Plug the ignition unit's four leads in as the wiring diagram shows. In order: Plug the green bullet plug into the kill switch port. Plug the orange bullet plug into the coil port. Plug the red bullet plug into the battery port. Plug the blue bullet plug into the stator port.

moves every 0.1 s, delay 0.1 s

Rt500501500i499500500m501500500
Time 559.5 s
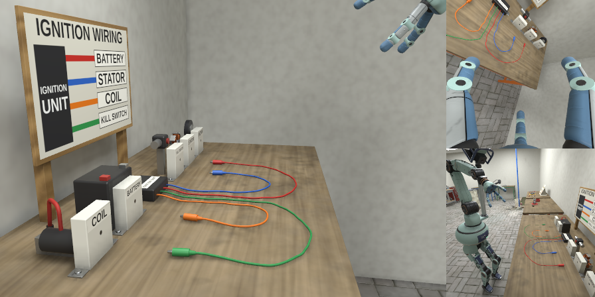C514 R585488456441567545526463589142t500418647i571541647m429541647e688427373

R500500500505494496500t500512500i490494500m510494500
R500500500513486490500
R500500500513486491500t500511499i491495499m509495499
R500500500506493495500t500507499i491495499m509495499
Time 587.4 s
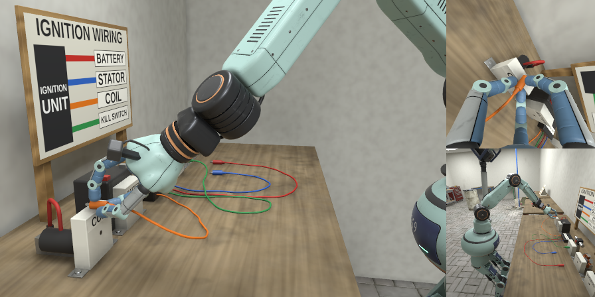C514 R454559387424564513483462591016t500485645i515509646m487508645e559460407

R500504500
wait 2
Rm501499500
R500502500t500502499i494497498m504497498
R500501500
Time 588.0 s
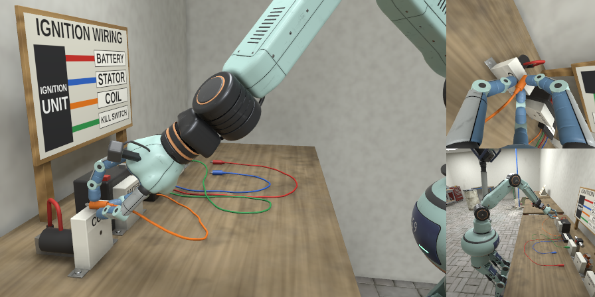C514 R454559387424564513483462591018t500484645i516509646m487508645e559460407

hold
R500501500
R500500500t500502499i494497497m504498498
R500498500t500503499i493496497m505497498
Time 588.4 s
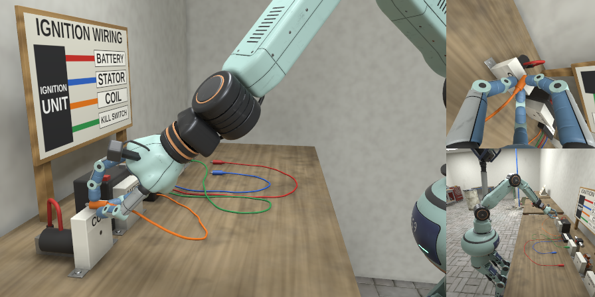C514 R454559387424564513483462591016t500484645i515509646m488507645e559460407

R502495500t500504499i492496496m506496497
R507495499501500502500t500505498i492496496m507496496
R513497498501500505500t500507498i493496497m508495496
R518503497502501508500t500508497i493496497m510495495
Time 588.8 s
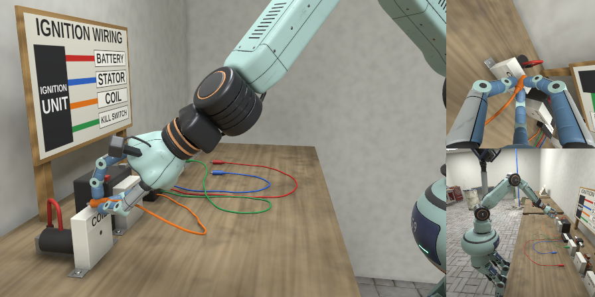C514 R455557387424563513483461591012t500485645i512507644m489506644e560458407

R520509496502501510500t500508496i492495496m510494494
R518516495502500511500t500509495i491494495m511492493
R514521497502500511500t500509495i490494494
R507524498502500511500t500510495i489493494m512491492
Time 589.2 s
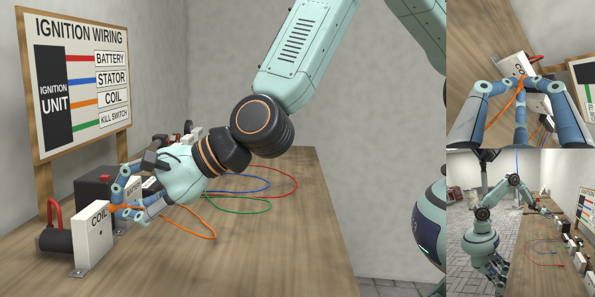C514 R462560386416552515490457589010t500486644i512507644m489507644e561459404

R502523499501500510500i488493493m513490491
R499519500501500508500t500511494m514489490
R497512500501500505500t500512494i487492492m515489490
Rt500513493i486492491m516489489
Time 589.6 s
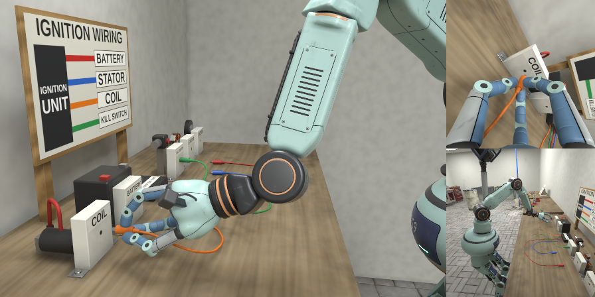C514 R464570385409539516496454589010t500486644i511507644m489506644e556469399

R500501501500500501500t500514492i486491490m517488488
R500500501t500515492i485491490
Rt500516491i484490489m518487486
R499500500i483490489m519486486
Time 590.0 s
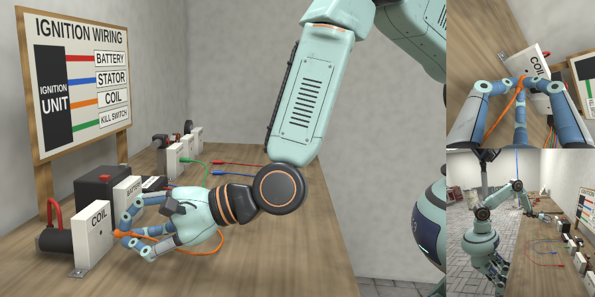C514 R463571385408536516497453588009t500487644i511506644m490506644e555471399

R495500501500500498500t500517490i482489488m520486485
R492500502500499496500i482489487m521485484
R492500502
R494499501499500499500
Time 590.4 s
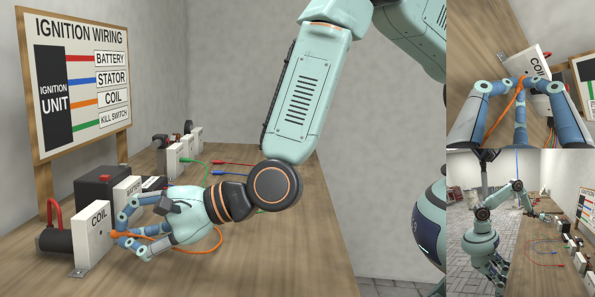C514 R462571386409539516496453588009t500487644i510506644m490506644e554471400

R496500500
R497500500500500500500
R496501501501500501500t499518489m520485484
R494501501500500502500
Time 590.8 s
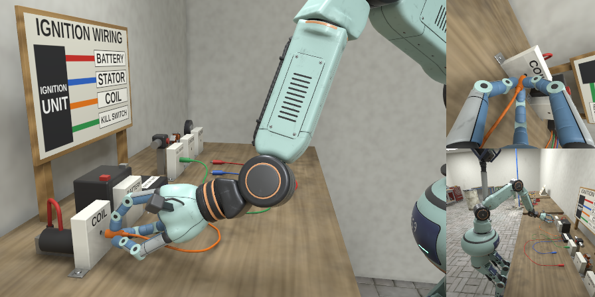C514 R459571386410540516495454589009t500487644i511506644m490506644e554471400

R493502501500500502500
R491502502500500502500t499521487i480487485m523483481
R490503502t499523485i477485482m526481477
R490503502501500501500t499525483i475484480m528481475
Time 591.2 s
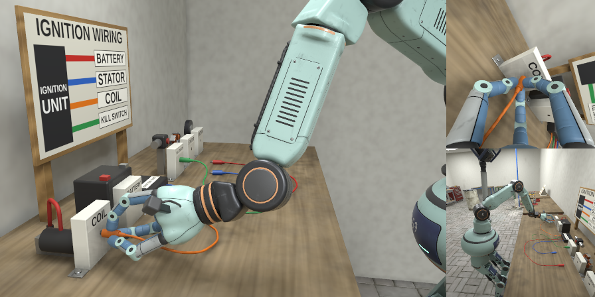C514 R458571386408537516496454588009t500487644i510506644m489505644e553473400

R491503502501500501500t499526483i474484479m529480474
R492503501t500524484i471483475m530483474
hold
hold
